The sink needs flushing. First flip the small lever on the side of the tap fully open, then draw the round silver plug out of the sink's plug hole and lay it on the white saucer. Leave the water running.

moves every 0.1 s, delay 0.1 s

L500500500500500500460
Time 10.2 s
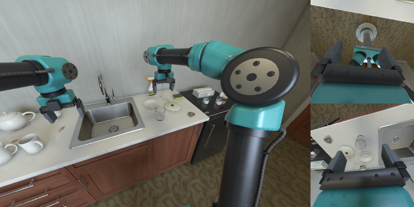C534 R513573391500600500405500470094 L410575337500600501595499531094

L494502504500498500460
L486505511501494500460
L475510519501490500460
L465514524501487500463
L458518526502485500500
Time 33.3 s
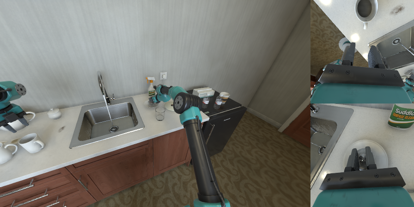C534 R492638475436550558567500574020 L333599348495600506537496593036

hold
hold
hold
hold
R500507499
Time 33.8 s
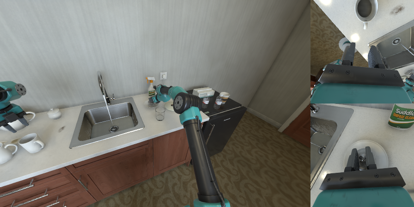C534 R492638475436550558567500574020 L333599348495600506537496593036

R499513499
R499514499
R500511499
R500509499
R500507500
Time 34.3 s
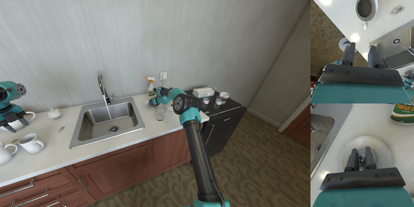C534 R491644475436550558567500574020 L333599348495600506537496593036

R500504500
R501503500500500500524
hold
hold
hold
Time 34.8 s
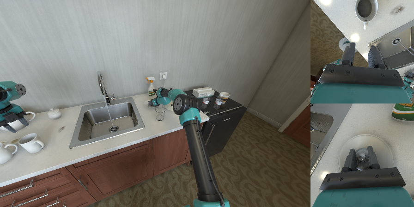C534 R492646474436550558567500574034 L333599348495600506537496593036

hold
hold
R500498500
R500492497
R501484494
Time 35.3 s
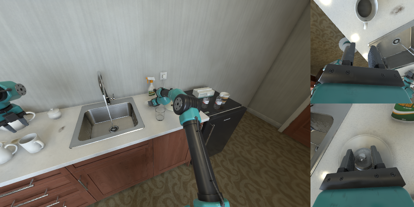C534 R492645474436550558567500574044 L333599348495600506537496593036

R502477491
R503474488
R504469483
R506464478
R507462474
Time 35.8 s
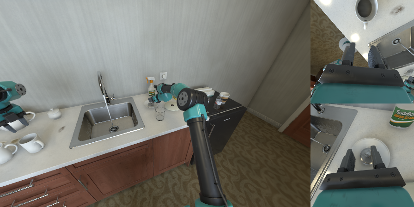C534 R493631467436550558567500574044 L333599348495600506537496593036

R507464473
R506466472
R506470474
R506478479
R504486486
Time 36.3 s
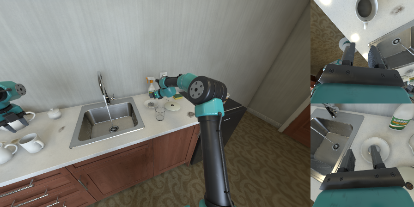C534 R496613453436550558567500574044 L333599348495600506537496593036

R502493493
hold
hold
hold
hold
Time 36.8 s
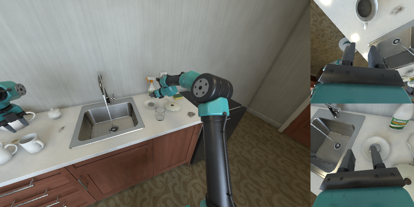C534 R497610450436550558567500574044 L333599348495600506537496593036

hold
hold
hold
hold
hold
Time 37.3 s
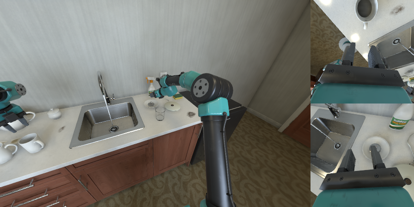C534 R497610450436550558567500574044 L333599348495600506537496593036

hold
hold
hold
hold
hold
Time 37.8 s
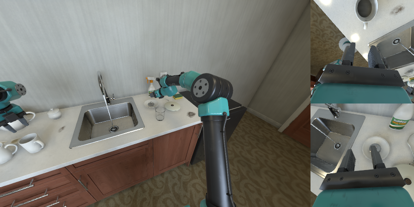C534 R497610450436550558567500574044 L333599348495600506537496593036

hold
hold
hold
hold
hold
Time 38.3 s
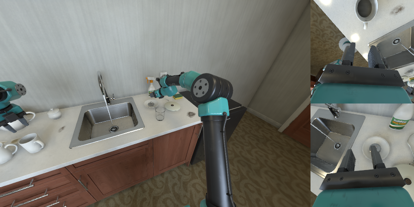C534 R497610450436550558567500574044 L333599348495600506537496593036

done
